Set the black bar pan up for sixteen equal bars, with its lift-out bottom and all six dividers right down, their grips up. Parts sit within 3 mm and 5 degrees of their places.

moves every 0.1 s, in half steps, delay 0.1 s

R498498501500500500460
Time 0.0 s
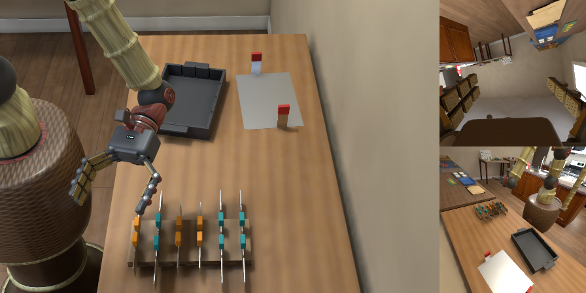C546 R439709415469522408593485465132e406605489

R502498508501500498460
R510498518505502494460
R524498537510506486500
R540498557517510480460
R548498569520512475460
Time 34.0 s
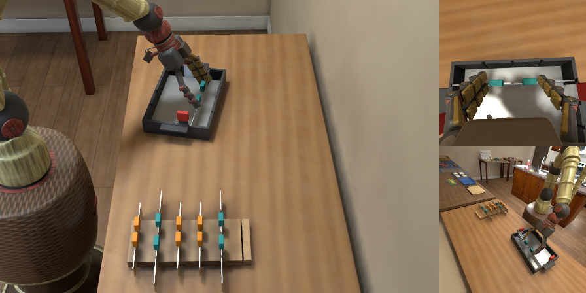C546 R481759564549587490481500402104e384633517

R500414492500500500503
R501422468500500500503
R503446441500498500503
R505470415500496500503
R506488398500496500500
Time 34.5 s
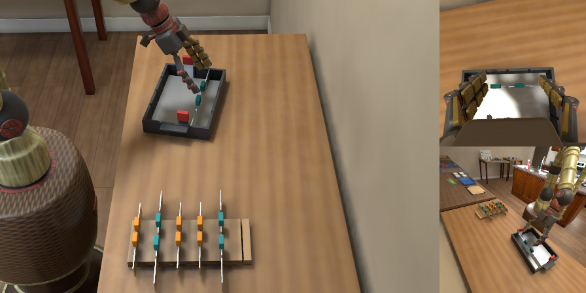C546 R481742555549587492483501402107e374626507

R505498392500496500500
R505500394500496500500
R505498394498496501500
R505500392498496501500
R505500392
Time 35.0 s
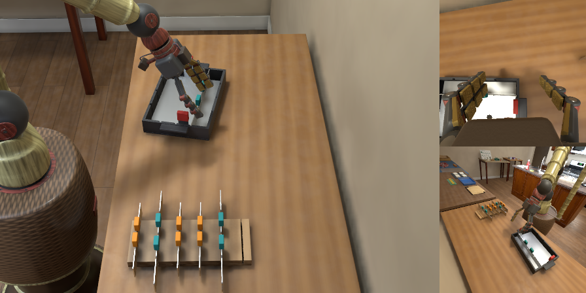C546 R483742526549587495488501401107e367624500

R505500392498498501500
R505500392498496501500
R505500392498496501500
R507500391498496499500
R506500389498496501500
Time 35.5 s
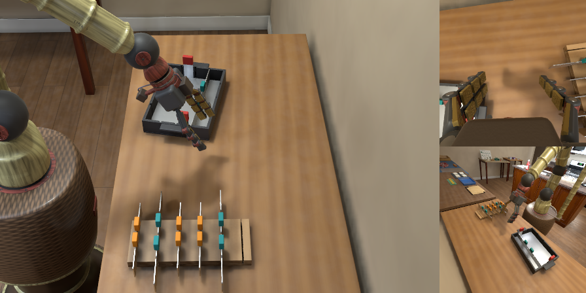C546 R486742498549587497492502400107e367621498

R504500390498496501500
R504500390498496501500
R505502392
R507502391498498501500
R505502392498496501500
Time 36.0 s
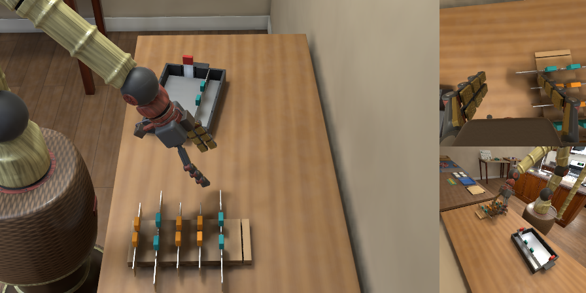C546 R488743468549587500496502400107e373623493

R505502394498496501500
R504506398498496501500
R505510406498496501500
R501516435
R500520466
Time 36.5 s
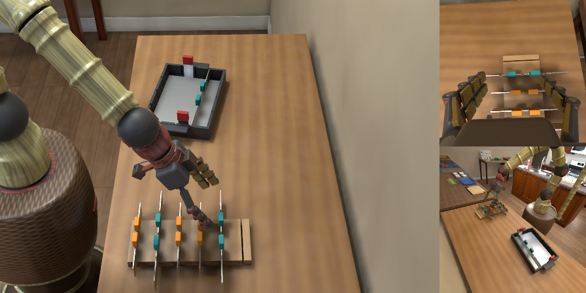C546 R490745441549587502501501400107e382627484

R498514492
R498502501
hold
hold
hold
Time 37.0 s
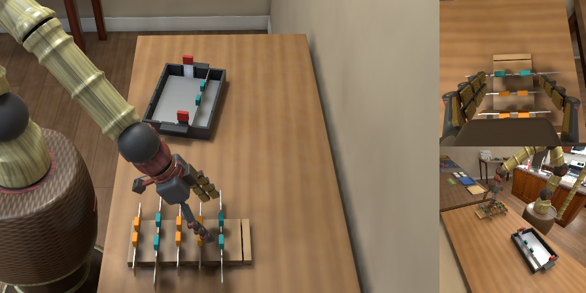C546 R490748439549587501501501400107e384628483

hold
R499496504
R497496505
hold
hold
hold
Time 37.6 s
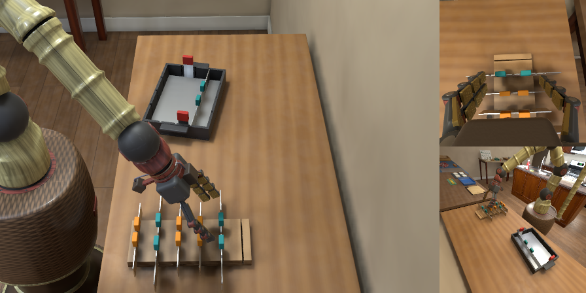C546 R490748439549587501501501400107e383627483

R505510503
R513524502
R521538500
R525544501
R520538502
